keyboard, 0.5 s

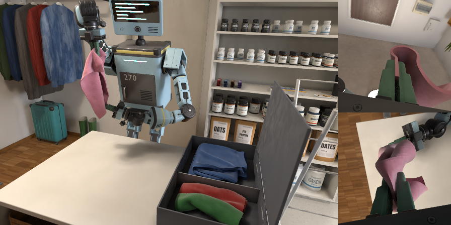R -361 122 1138, 5 99 15, 98 -2 -21, 8. L -356 404 1181, -94 -33 5, -8 8 -99, 3. Base. Camera 1467, 1 35 94, 100 -4 0

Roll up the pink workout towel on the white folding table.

R> a18 f15 w10 i7 e14 l4 x4 L> d23 r32 s17 k2 e1 l6 x2
